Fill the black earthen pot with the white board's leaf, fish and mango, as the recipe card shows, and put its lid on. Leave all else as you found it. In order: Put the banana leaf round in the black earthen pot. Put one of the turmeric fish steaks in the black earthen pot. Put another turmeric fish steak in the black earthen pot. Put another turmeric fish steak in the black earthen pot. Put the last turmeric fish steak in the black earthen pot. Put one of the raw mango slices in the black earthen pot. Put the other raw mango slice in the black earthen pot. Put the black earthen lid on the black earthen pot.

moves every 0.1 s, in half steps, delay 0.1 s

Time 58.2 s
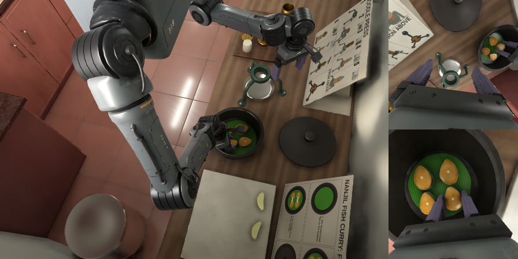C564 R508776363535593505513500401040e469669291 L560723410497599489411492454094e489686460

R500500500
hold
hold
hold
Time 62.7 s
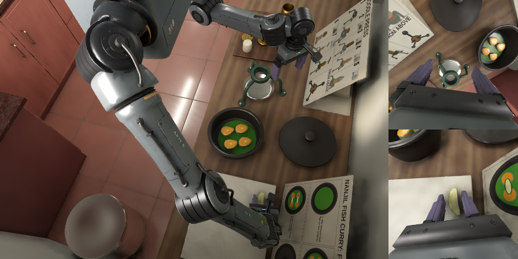C564 R533774306508575565599500488041e488653283 L560723410497599489411492454094e489686460

hold
hold
R500500500
R500500500500500500497
hold
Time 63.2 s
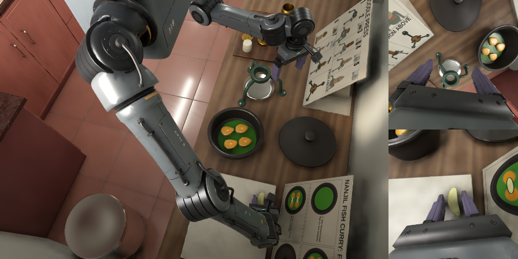C564 R532774306508575565599500488041e488654283 L560723410497599489411492454094e489686460

R500500500500500502496
hold
R500500500500500500497
hold
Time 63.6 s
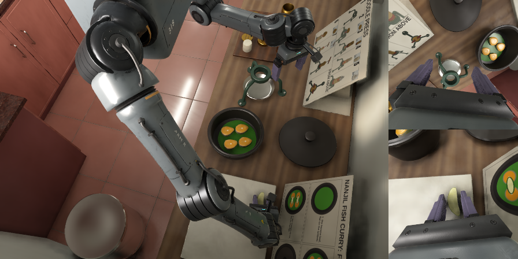C564 R533774306508576565599500488034e488654284 L560723410497599489411492454094e489686460

R500500500500500500497
hold
R500500500500500500497
R500500500
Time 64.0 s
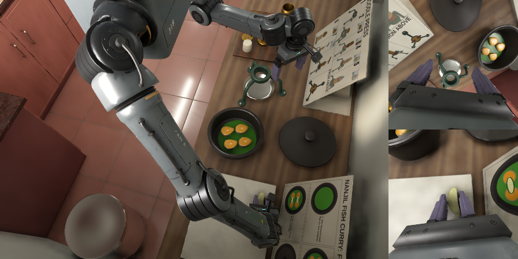C564 R532774306508576565599500488028e488654284 L560723410497599489411492454094e489686460

R500500500500500500497
hold
R500500500500500500497
hold
R500490500
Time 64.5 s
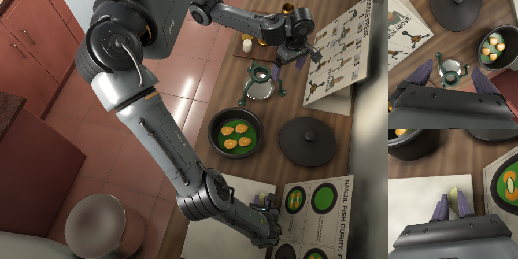C564 R532774306508576565599500488025e488654284 L560723410497599489411492454094e489686460

R500472500
R500446500
R498420506500500500497
R496416522500506500496
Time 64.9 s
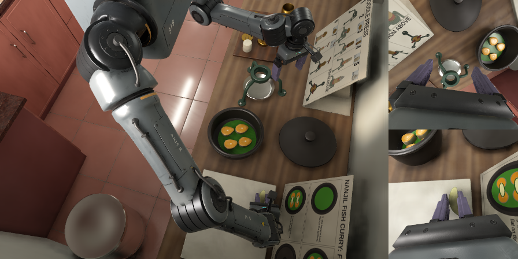C564 R532766306508576565599500488023e486647277 L560723410497599489411492454094e489686460

R489434542502514500508
R485458562502524500500
R485480570502532500508
R487494572500536500500
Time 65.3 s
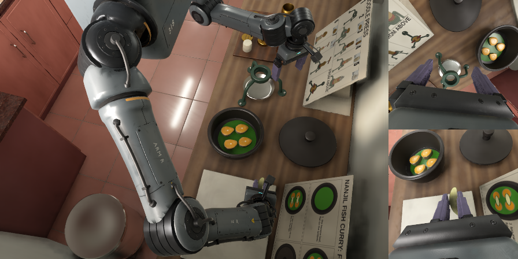C564 R530753317517576563597500474022e477636265 L560723409497599489411492454094e489686459

R487500572500538500500
R485500570500538500500
R485502570500536498500
R485502570500536498500
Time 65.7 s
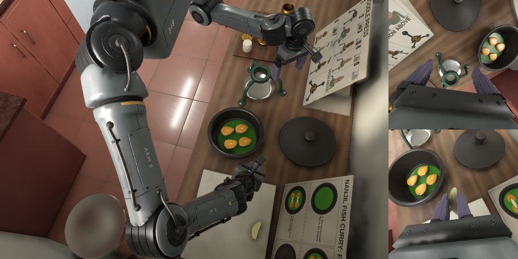C564 R527753332534576556585500448022e467639264 L560723410497599489411492454094e489686459

R485502570500538500500
R483500568500538500500
R483502570500536498500
R483502570500536498500
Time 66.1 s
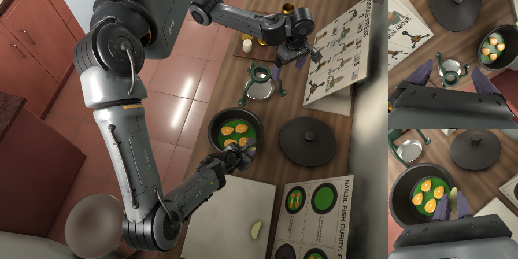C564 R523753348548576544567500426022e462647268 L560723409497599489411492454094e489686460

R483500570500538500500
R483502568500538500500
R483502568500536500500e495562562
R481502568500536500500
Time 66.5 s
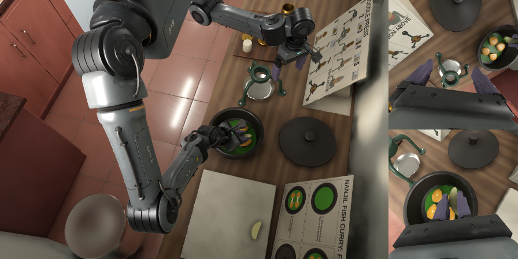C564 R519754363559576529543500410022e459660277 L560723409497599489411492454094e489686460

R481502568498536498500
R483502562498534498500
R485502550500528500500
R491502530500518500500
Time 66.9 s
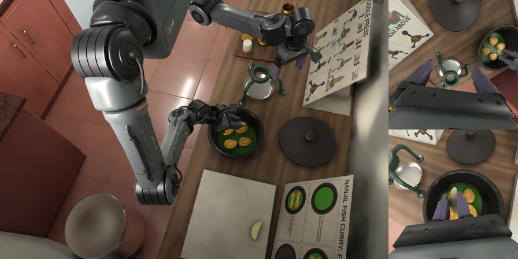C564 R515754377564576512519500402022e457674295 L560723410497599489411492454094e489685459

hold
R500500502
hold
R500500502500500500500
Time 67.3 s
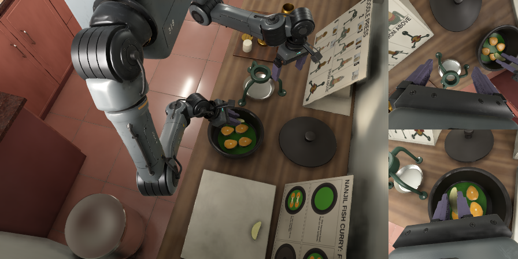C564 R515754379565576509513500401022e456677301 L560723409497599489411492454094e489685460

hold
hold
R500522498
R500544498
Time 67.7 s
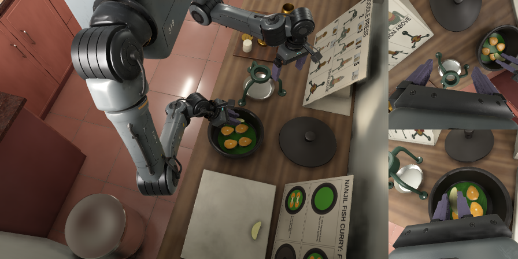C564 R515755379565576509513500401022e456677302 L560723409497599489411492454094e489685459

R498556500500500498500
R498560500
R500550498
R500532500
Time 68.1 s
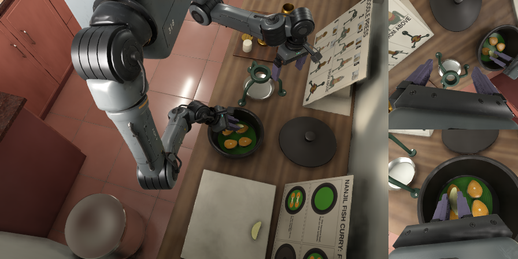C564 R514767379566575508513500401022e456679306 L560723410497599489411492454094e489685460

R498516500
hold
hold
hold
R502500498500500500526
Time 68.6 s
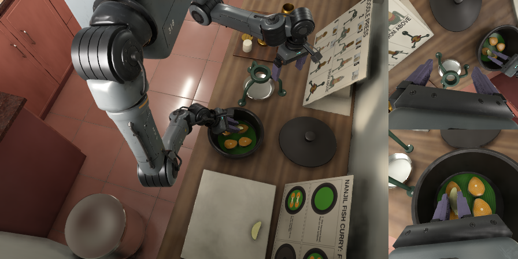C564 R514770379565575509513500401022e455680308 L560723410497599489411492454094e489685459

hold
hold
hold
hold
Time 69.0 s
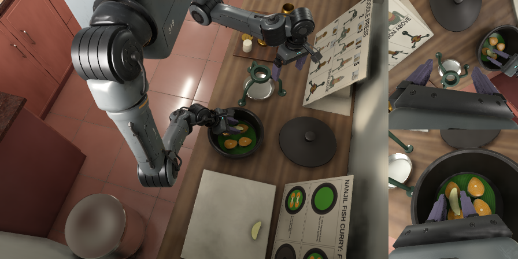C564 R514770379565575509513500401043e455680308 L560723410497599489411492454094e489685459

hold
R500490500
R500472502
R500448496
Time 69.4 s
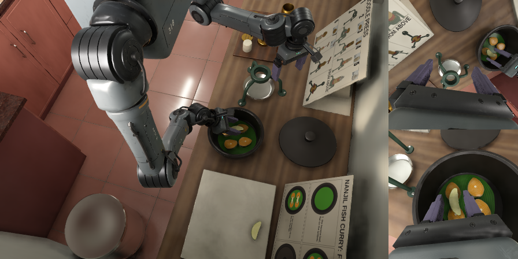C564 R514769379565575509513500401048e455680307 L560723410497599489411492454094e489685459

R500424486
R503428462500494500500
R507456430500482500500
R510482404498472500500
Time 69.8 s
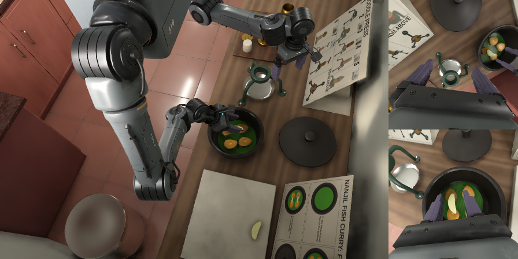C564 R515754374565575511517500401048e455676298 L560723410497599489411492454094e489685459

R510494396500470500500e504416394
R508500398502470500500
R508502396502470500500
R506502396500470502500
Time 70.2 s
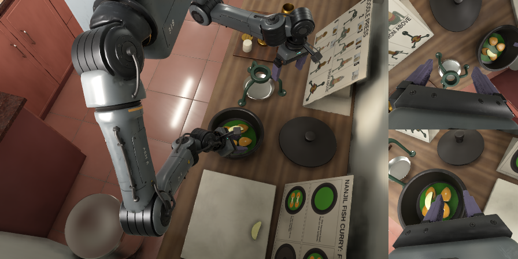C564 R517753351561575525538500408048e456659276 L560723410497599489411492454094e489685459

R506502396500470502500
R508502396500470500500
R506502396500470500500
R506500398500470500500
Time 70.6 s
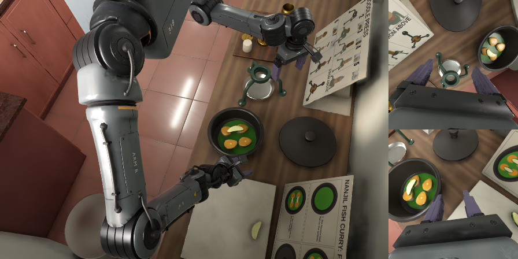C564 R518753328554576538558499419048e454643264 L560723409497599489411492454094e489685459

R508500396500470500500
R508502396500470502500
R506502396500470502500
R506500398500472500500
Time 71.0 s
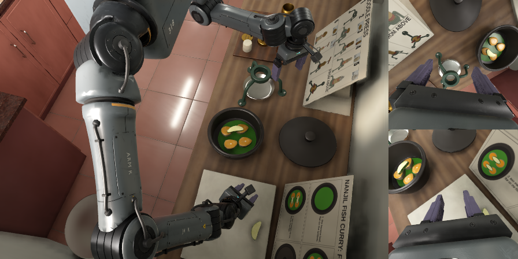C564 R520754305543576549575500434048e454634260 L560723409497599489411492454094e489685459

R506500398500472500500
R508506400500470500500
R508512404500472500500
R509520428500480500500
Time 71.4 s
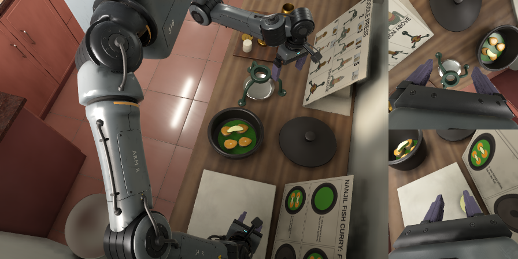C564 R521754282531576557588500452048e460633260 L560723409497599489411492454094e489685460

R509530464
R506528490500498502500
hold
hold
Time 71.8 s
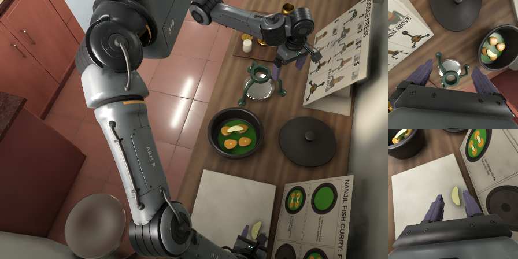C564 R523759275527575560591500458048e469640265 L560723410497599489411492454094e489685460

hold
R500502502
hold
hold
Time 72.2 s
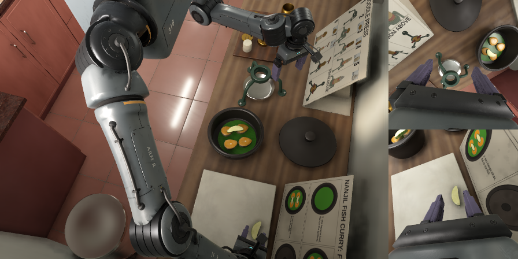C564 R523760275527576560591500458048e469640265 L560723410497599489411492454094e489685459

R506518508500502500493
R512538518500502498500
R514552524500502498500
R514556520
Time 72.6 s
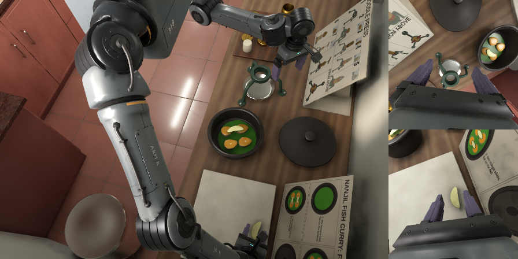C564 R524765277528575559590500457044e470644268 L560723410497599489411492454094e489685459

R510548514
R506532510
R500516504
R500506500
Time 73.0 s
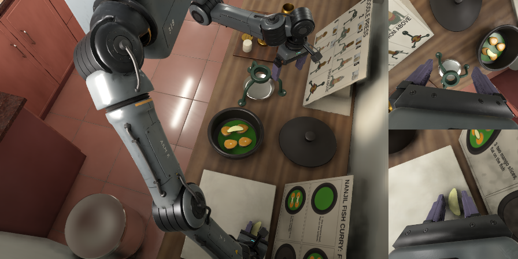C564 R526774280528575559590500457041e475655277 L560723410497599489411492454094e489685460

hold
hold
R500498498500500500497
R500498498
R500500500
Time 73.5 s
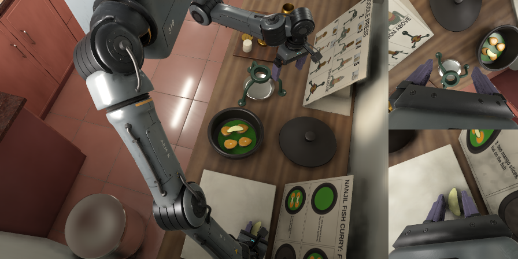C564 R526774280529575559590500457041e475655278 L560723410497599489411492454094e489685459

hold
hold
R500500500500500500497
hold
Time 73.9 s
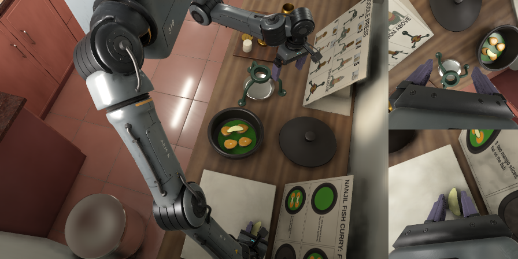C564 R526774280529575559590500457038e475655278 L560723410497599489411492454094e489685459

R500500500500500500497
hold
R500500500500500500497
hold
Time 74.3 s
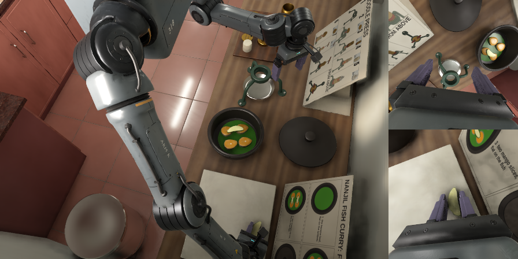C564 R526774280528575559590500457032e475655278 L560723410497599489411492454094e489685459

R500500500500500500497
hold
R500500500500500500497
hold
hold
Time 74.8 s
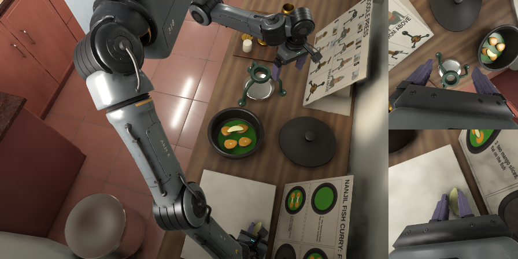C564 R526774280528575559590500457024e475655278 L560723410497599489411492454094e489685459

R500496500
R500480498500500500497
R500458498
R500430502
R498412516500502500500
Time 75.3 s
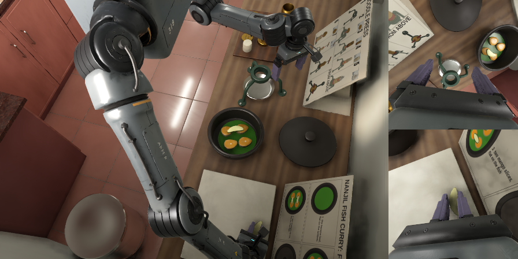C564 R526770280529575559590500457023e473650273 L560723410497599489411492454094e489685459

R493422546500512500500
R493444578502522500500
R490472600502530500500e450476481
R492490604502534500500
